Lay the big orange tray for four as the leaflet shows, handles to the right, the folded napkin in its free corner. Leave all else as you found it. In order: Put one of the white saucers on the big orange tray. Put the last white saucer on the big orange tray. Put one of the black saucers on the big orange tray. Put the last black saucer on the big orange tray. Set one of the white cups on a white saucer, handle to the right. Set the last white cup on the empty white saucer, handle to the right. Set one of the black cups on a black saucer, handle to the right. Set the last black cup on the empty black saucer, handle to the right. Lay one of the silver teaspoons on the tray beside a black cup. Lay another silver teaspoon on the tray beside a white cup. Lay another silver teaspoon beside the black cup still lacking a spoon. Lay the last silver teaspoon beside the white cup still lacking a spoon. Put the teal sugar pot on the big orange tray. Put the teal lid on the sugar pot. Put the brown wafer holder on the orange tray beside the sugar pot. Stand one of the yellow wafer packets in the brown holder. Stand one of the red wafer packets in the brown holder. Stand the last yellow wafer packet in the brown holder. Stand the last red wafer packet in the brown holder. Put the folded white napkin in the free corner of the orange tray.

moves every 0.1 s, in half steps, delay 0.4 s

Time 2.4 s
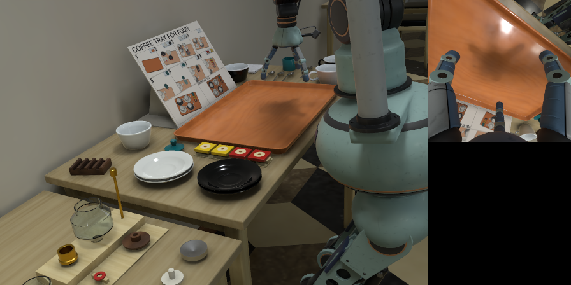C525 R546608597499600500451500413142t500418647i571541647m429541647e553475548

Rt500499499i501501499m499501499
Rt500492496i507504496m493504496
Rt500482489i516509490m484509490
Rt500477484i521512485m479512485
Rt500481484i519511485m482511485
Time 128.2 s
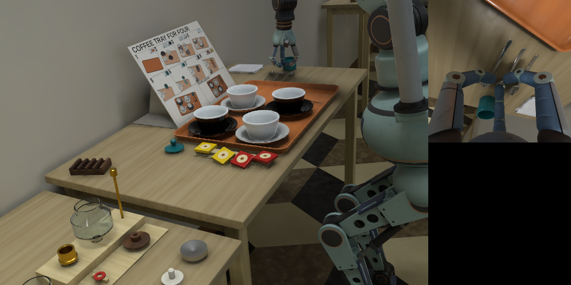C525 R553626681494600504415493552015t500484632i513508633m487507632e582506620

R501542502
R500532500
R499524498
R500518500
R500510500
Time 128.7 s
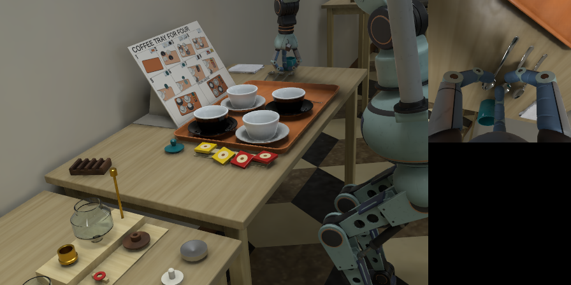C525 R554632683494600503415493552021t500482632i516509633m484509632e581510624

hold
hold
hold
hold
Rt500505500i495497500m504498500
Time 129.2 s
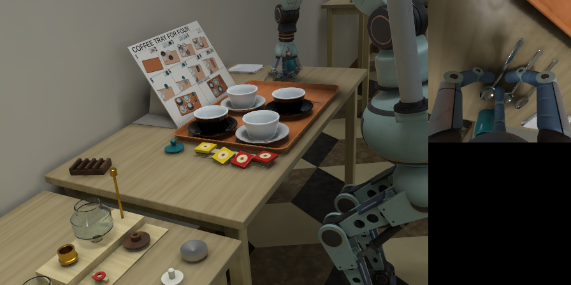C525 R554638683494600503415493552021t500481632i516509633m484509632e580513626

R500502500
Rt500505500m504498500
Rt500504500i495497499m504498500
Rt500504500i495497500m504498500
Rt500504500m504498500
Rt500499500i495497500m504497500
Ri495496499m504497500
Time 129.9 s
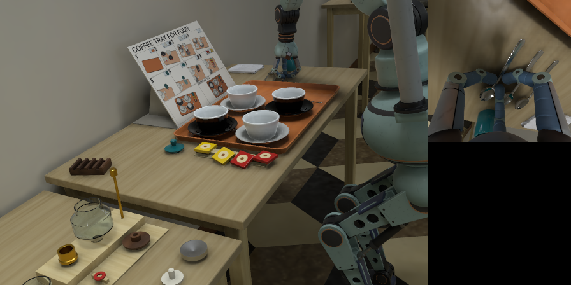C525 R554639683494600503415493552011t500487632i511507633m488507632e580513626

Rm504497500
Rt500501499i499499499
Rt500503498i497498497m503498497
hold
Rt500503499i496498497
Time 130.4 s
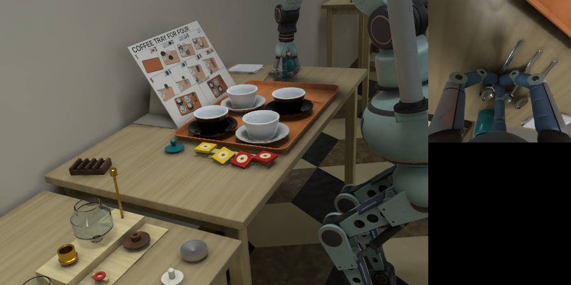C525 R554638683494600503415493552003t500487633i506504633m492505633e580513626

hold
hold
hold
hold
hold
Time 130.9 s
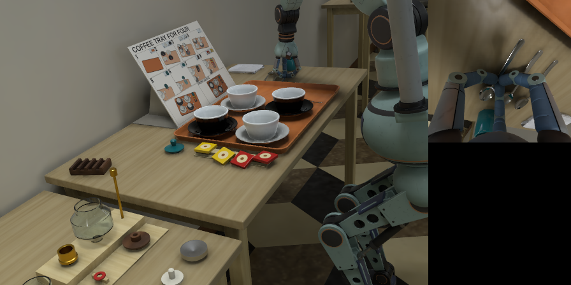C525 R554638683494600503415493552003t500487632i506504633m493504633e580513626

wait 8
R500488500
R499466498
R491442482501492497500
R480426454504480494500
R465426426505468493500
R458442405506460490500
R459460393505456488500
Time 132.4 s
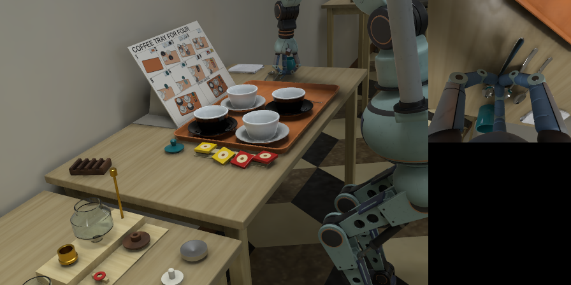C525 R554633683494600504415493551002t500488633i506504633m492504633e581511625

R458472387505454488500
R460478384505452487500
R463480380505450487500
R466480381502452486500
R470480381502454486500
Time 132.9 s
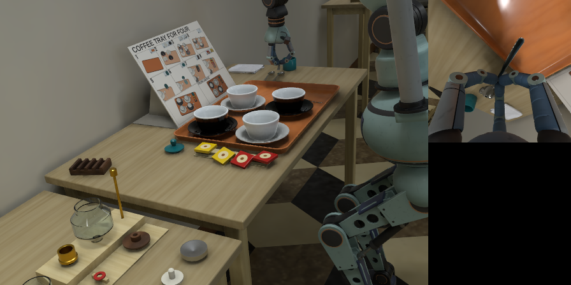C525 R546618662500600508403498523002t500488633i506504633m492504633e581497605

R472480380501452484500
R477480377501452484500
R480482378498454483500
R484482376498452483500
R488484377497452481500
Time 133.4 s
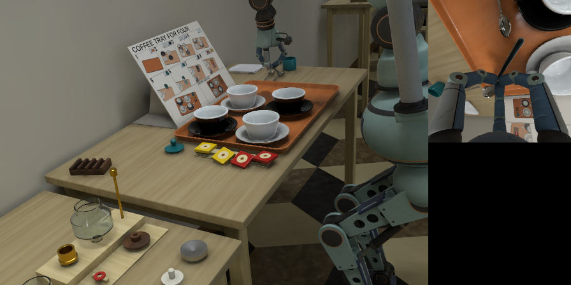C525 R536613630508599515403511478002t500488633i506504633m492504633e582489587

R490486376497454481500
R493502377496456482500
R496528379495458480500
R499558398496464482500
R500586428494474487500
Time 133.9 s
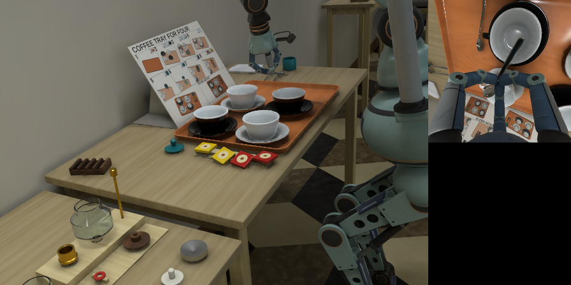C525 R532607593516596522429527435002t500488633i506504633m492504633e583486576

R502590459495486494500
R501572484496494497500
R500542496
R500518500
hold
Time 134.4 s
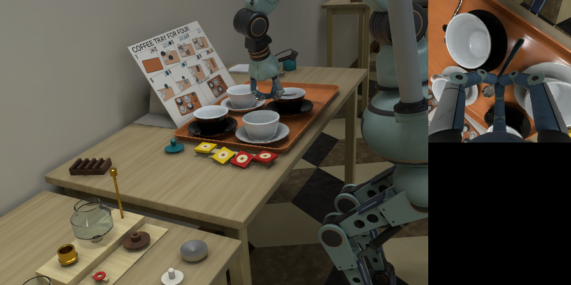C525 R531620567522594526458533415002t500488633i506504633m492504633e570492567

hold
R500500500
hold
hold
R504504496500504504500
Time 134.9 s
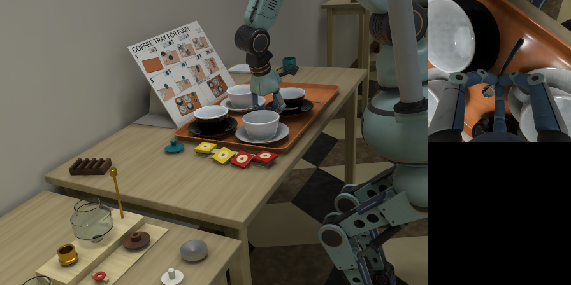C525 R531628566522594525460532414002t500488633i506504633m492504633e563497565

R510510493498508510500
R510518493496508511500
R508522494496508511500
R504524496
R501522497
R500518500
R500512500
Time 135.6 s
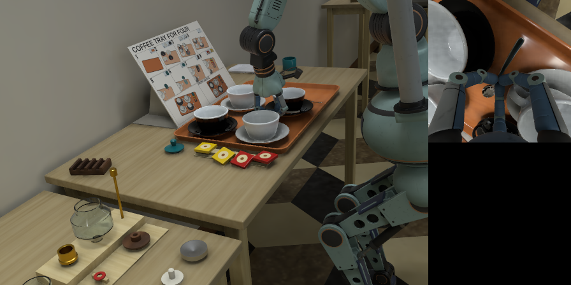C525 R533630565518596523454529416002t500488633i506504633m492504633e563496565

hold
R500502500
hold
R500500500
hold
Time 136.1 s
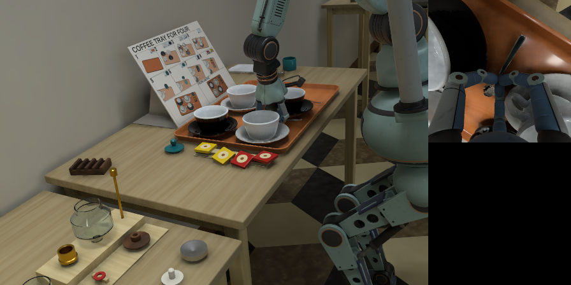C525 R533636564516596522452527417002t500488633i506503633m492504633e560499565

Rt500501499i499500499m501500499
Rt500499499i504502499m497502499
Rt500497500i507504500m495504500
Rt500496500i507504500m495503500
Rm496502501
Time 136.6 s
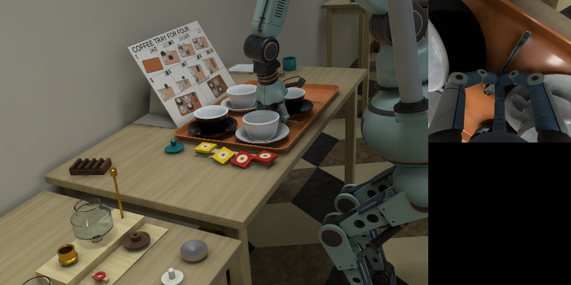C525 R533636564516596522452527417002t500488633i506503633m492504633e560499565

Rt500499500
hold
R500496500
R500478500
R501456502500502500500
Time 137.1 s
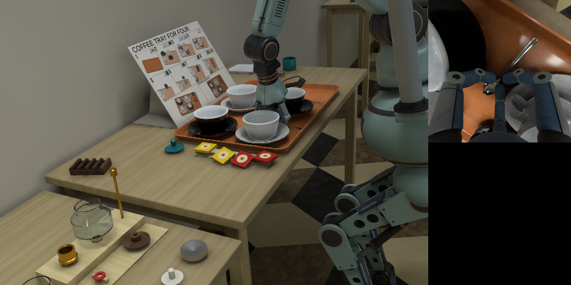C525 R533636564516596522452527417014t500484633i513507632m487507632e560499565

R501434515501506502500
R502420535502512504500
R507434568499522507500
R509456600500534509500
R509478614501540511500
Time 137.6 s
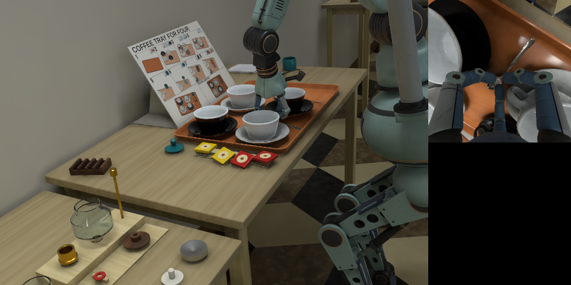C525 R533629565516596522450527417015t500484633i513508632m487507633e564496565

R511494617501540511500
R513502621501542511500
R510506620501542511500
R510508620501542511500
R512508619501542511500
